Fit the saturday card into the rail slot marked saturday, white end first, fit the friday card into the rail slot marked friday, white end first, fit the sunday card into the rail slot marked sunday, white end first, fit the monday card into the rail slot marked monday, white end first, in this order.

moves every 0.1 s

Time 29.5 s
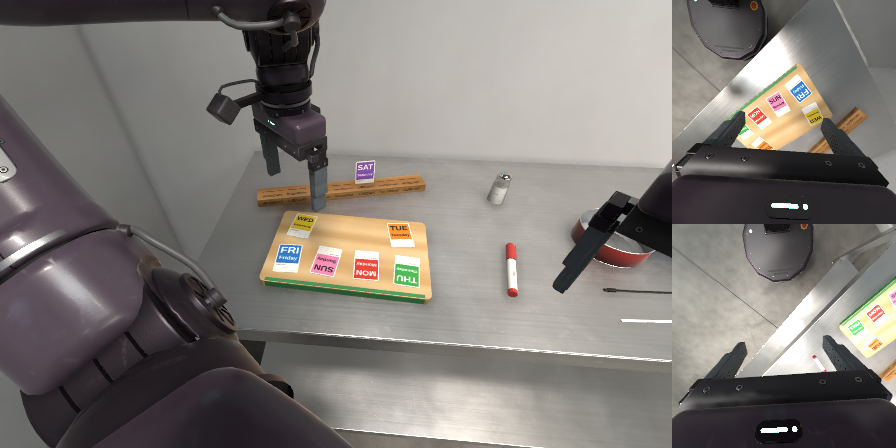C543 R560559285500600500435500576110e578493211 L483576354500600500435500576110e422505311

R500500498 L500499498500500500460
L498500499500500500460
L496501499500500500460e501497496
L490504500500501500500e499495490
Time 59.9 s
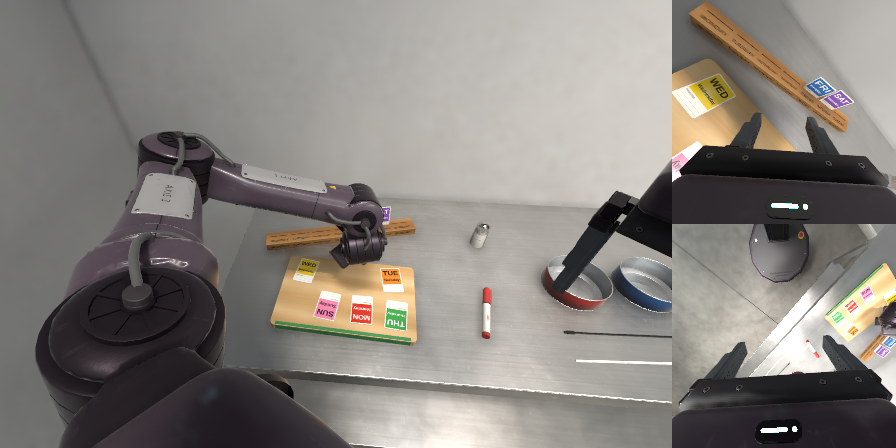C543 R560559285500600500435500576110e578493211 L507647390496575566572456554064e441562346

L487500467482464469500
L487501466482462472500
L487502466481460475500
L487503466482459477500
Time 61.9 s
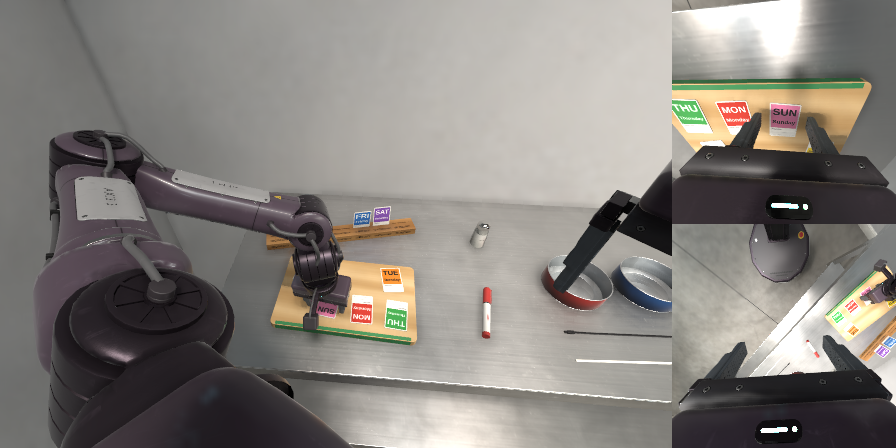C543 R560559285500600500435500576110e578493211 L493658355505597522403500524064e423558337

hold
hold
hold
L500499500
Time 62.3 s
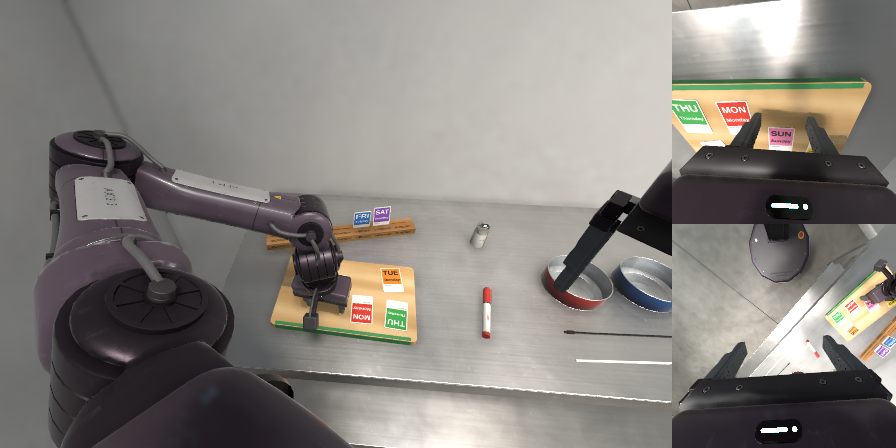C543 R560559285500600500435500576110e578493211 L494658355505597522403500524064e423558337

L502496506500499500500
L505493513
L505496515500499500500
L504501513500499500500
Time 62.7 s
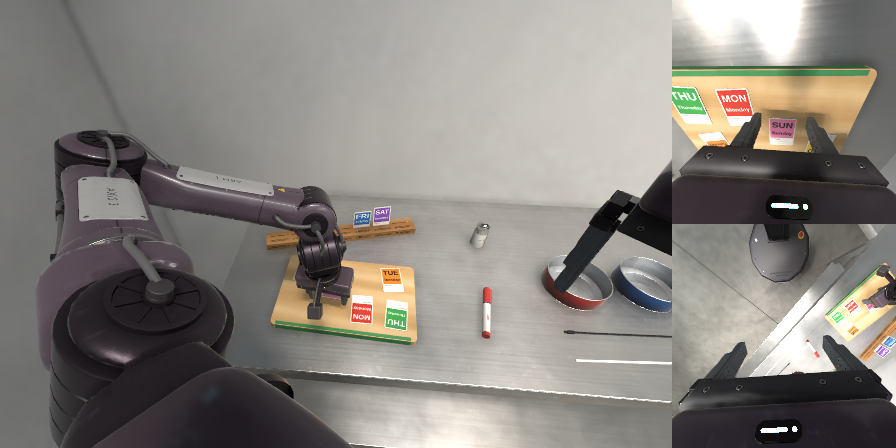C543 R560559285500600500435500576110e578493211 L495657360505597522403500522064e424558338

L502503507
L500502501
L499501498
hold
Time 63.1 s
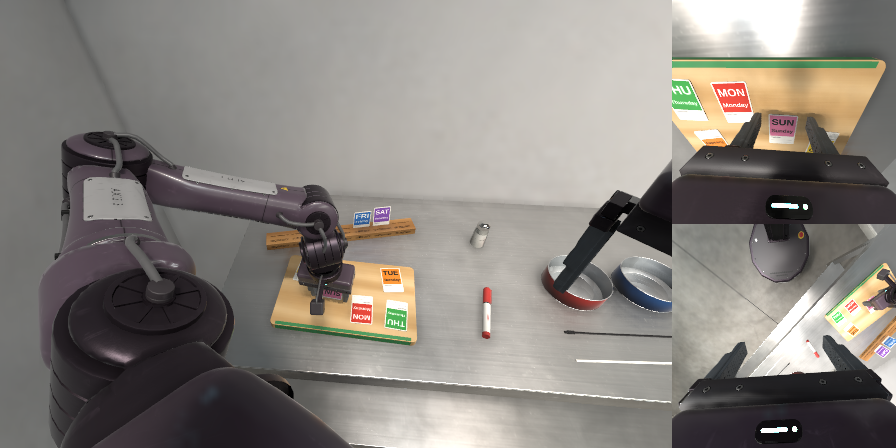C543 R560559285500600500435500576110e578493211 L495658362505597522402500522064e425559339

hold
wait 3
L500499499
L500500499
hold
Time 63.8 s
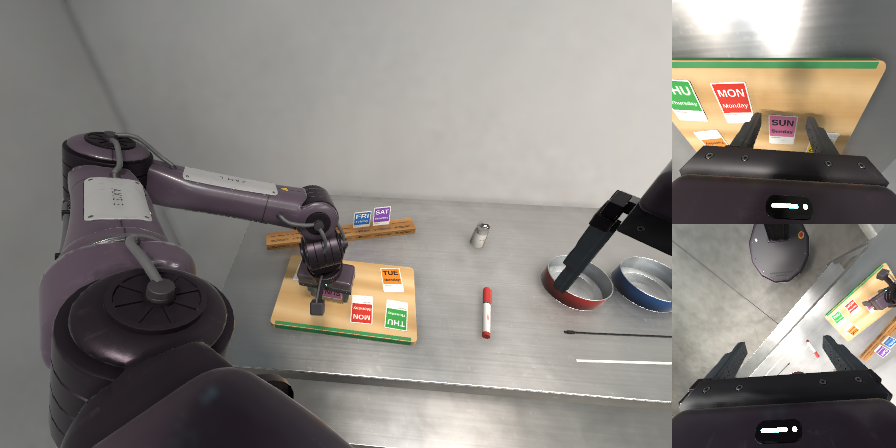C543 R560559285500600500435500576110e578493211 L496659362505597522402500522064e425559339

hold
hold
L502495507500499500500
L504492514500498500500
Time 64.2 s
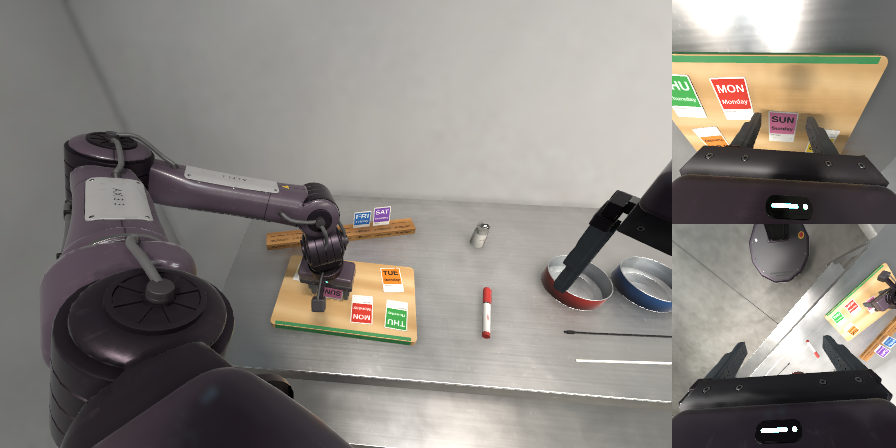C543 R560559285500600500435500576110e578493211 L496658365505597522402500521064e426559339

L504496514
L504502512500499500500
L502503507
L501502501
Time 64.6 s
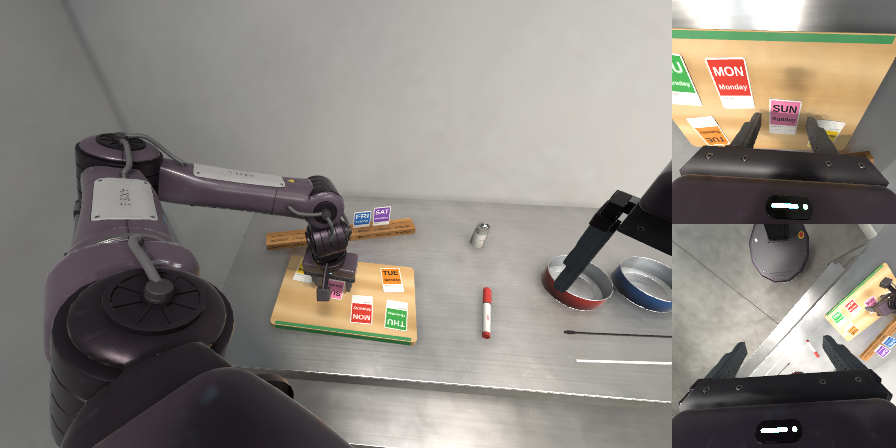C543 R560559285500600500435500576110e578493211 L497658369504598522402500520064e428560340

L500501498e503497503
Le502497502
hold
L499500498500499500500
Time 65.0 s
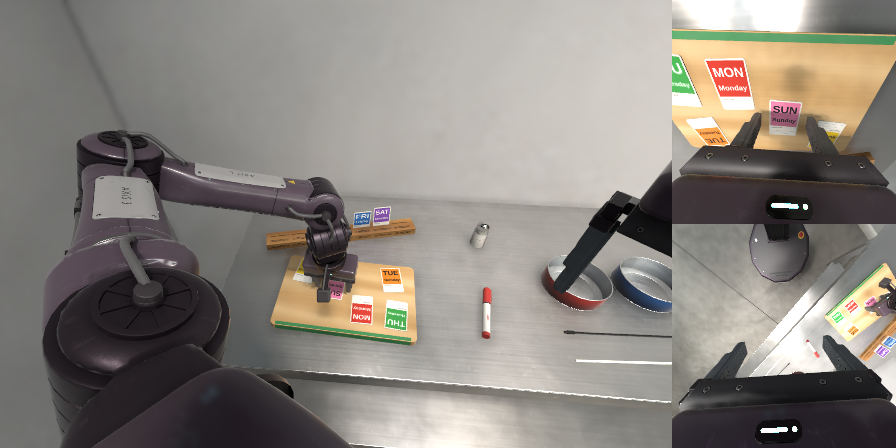C543 R560559285500600500435500576110e578493211 L497659369504597522402500519064e428560341

hold
hold
L499504499
L498510500
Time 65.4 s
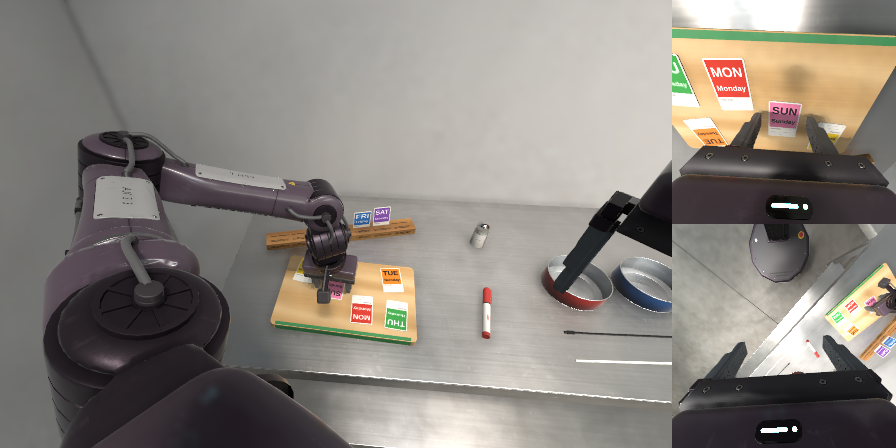C543 R560559285500600500435500576110e578493211 L497661369504597522402500519064e428560341

L499510500
L500508499
L500506498
L499504499
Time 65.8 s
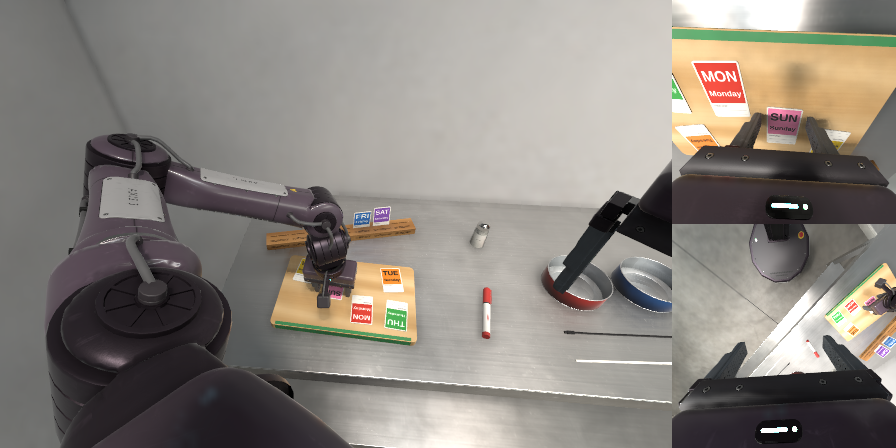C543 R560559285500600500435500576110e578493211 L497664369504597522402500519064e429561341

L499501499
hold
hold
L499501499500500500472
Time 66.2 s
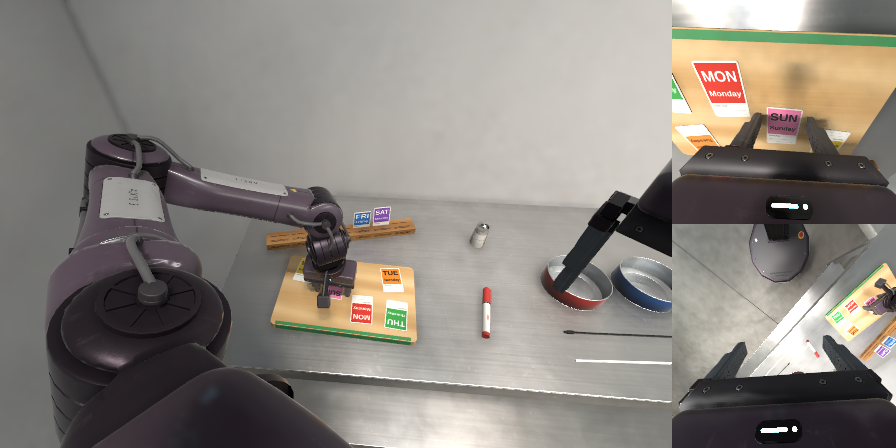C543 R560559285500600500435500576110e578493211 L497664369504597522402500519064e429561341

hold
L499502499
hold
hold
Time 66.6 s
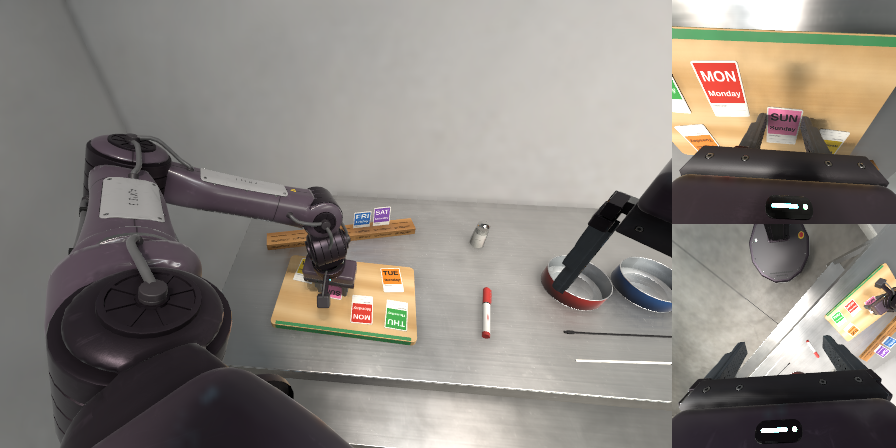C543 R560559285500600500435500576110e578493212 L497664370504597522402500519049e429561342

hold
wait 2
L499499499
L500496499
L502488501502505501500
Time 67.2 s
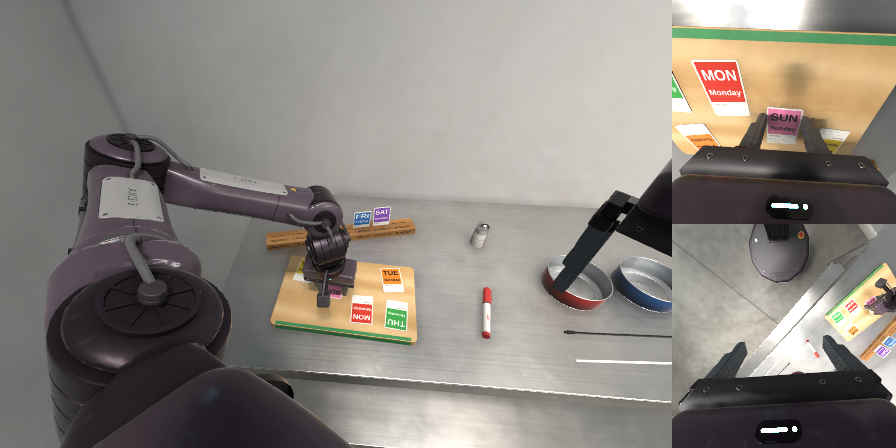C543 R560559285500600500435500576110e578493211 L497663369504597522402500520049e429561341

L504479503504511503500
L509473509508520507500
L515471515512529511500
L522473521515535516500
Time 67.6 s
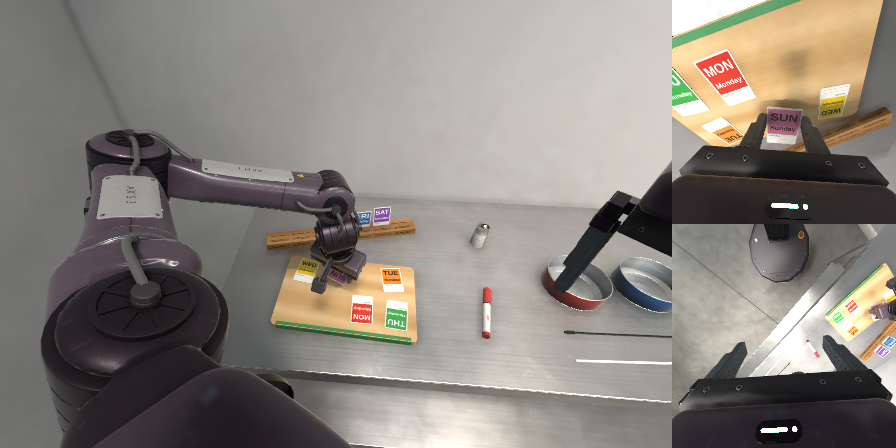C543 R560559285500600500435500576110e578493211 L502652375502594535416483552049e431560342

L525476526517538521500
L528480529518539524500
L529483531518538526500e537504513
L528487530518536529500e540502512
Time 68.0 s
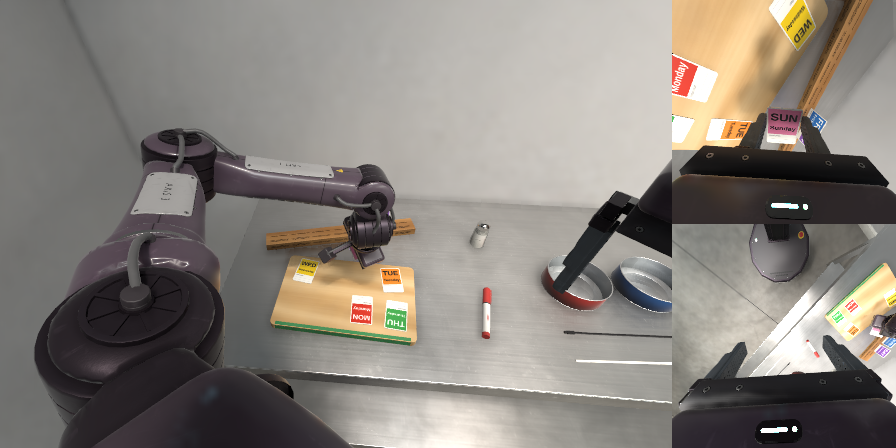C543 R560559285500600500435500576110e578493211 L512645387497583555462448576049e444562347

L529489530518535532500
L530491530517533535500
L529493531516530537500
L529495531515527539500
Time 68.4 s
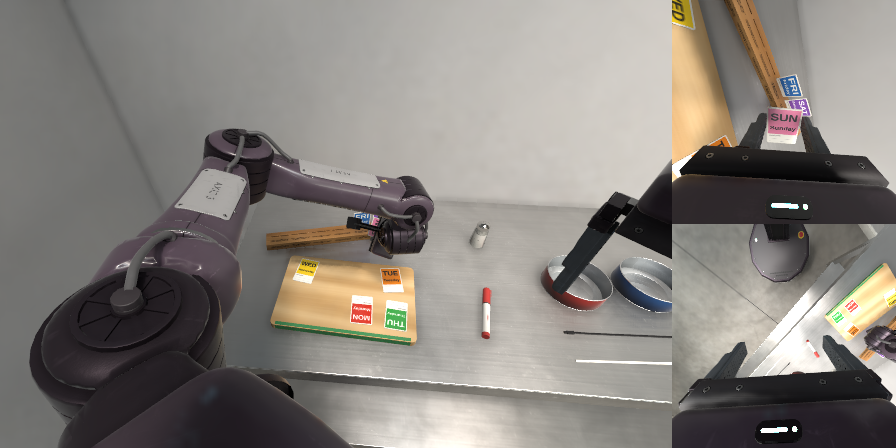C543 R560560285500600500435500576110e578493211 L527641403490561579541431559049e463564351

L528497531514525541500e553498498
L527498531514522542500e557498493
L526499531513519541500
L524502530511515537500
